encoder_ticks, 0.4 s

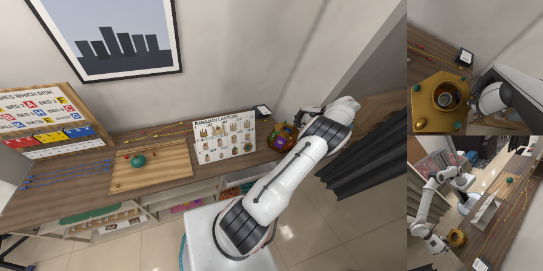R joints 65 55 53 20 62 -84, 498 -664 951, 2 0 -100, 97 -26 1, 6, tips 26 54 176, 28 86 177, 5 78 177, -14 59 88, -30 58 79. Torso joints 531. Base. Head -15 48. Camera 17 133 1597, 65 -17 -74, -26 -97 0
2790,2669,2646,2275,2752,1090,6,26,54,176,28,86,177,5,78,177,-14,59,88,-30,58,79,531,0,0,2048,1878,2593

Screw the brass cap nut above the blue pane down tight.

2790,2669,2647,2274,2752,1090,14,28,49,176,32,89,177,1,81,178,-14,59,88,-30,58,79,531,0,0,2048,1878,2593
